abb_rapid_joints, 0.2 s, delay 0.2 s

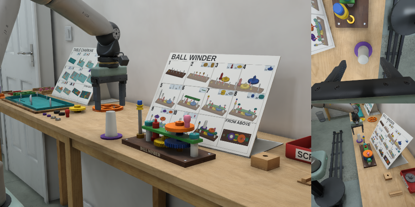R joints -44 27 -24 93 12 63 101, 518 235 110, 0 0 -100, -99 -11 0, 86. Torso joints 391. Base. Camera -97 -842 328, 59 79 -17, 80 -60 -1
MoveAbsJ [-43.8,26.8,-23.7,92.8,11.8,62.6,100.6], vmax, fine, tool0;
g_MoveTo 85.6;
Set_torso [391.4];
Set_base [0.0,0.0,0.0];

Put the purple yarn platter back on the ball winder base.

MoveAbsJ [-43.6,27.5,-23.5,93.8,12.1,60.9,100.3], vmax, fine, tool0;
